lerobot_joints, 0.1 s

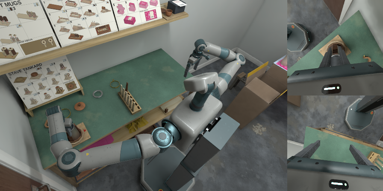R joints 50 89 -24 136 -71 109 -131, 336 -447 296, 0 0 -100, 0 100 0, 128. L joints 95 67 -101 84 91 -87 -23, 592 566 147, -4 3 -100, 64 77 0, 29. Torso joints 753. Base. Camera -87 575 1226, 42 -46 -78, -69 -72 6
{"right_j1.pos": 50.5, "right_j2.pos": 89.0, "right_j3.pos": -23.9, "right_j4.pos": 135.8, "right_j5.pos": -70.8, "right_j6.pos": 108.6, "right_j7.pos": -130.5, "right_grip.pos": 100, "left_j1.pos": 95.0, "left_j2.pos": 66.9, "left_j3.pos": -100.5, "left_j4.pos": 83.7, "left_j5.pos": 91.2, "left_j6.pos": -86.7, "left_j7.pos": -23.1, "left_grip.pos": 23, "t1.pos": 752.9, "forward.pos": 0.0, "left.pos": 0.0, "turn_left.pos": 0.0}

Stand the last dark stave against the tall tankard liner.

{"right_j1.pos": 50.4, "right_j2.pos": 89.1, "right_j3.pos": -24.0, "right_j4.pos": 135.8, "right_j5.pos": -70.8, "right_j6.pos": 108.5, "right_j7.pos": -130.6, "right_grip.pos": 100, "left_j1.pos": 97.2, "left_j2.pos": 66.9, "left_j3.pos": -99.3, "left_j4.pos": 84.0, "left_j5.pos": 91.8, "left_j6.pos": -90.0, "left_j7.pos": -22.8, "left_grip.pos": 23, "t1.pos": 753.0, "forward.pos": 0.0, "left.pos": 0.0, "turn_left.pos": 0.0}
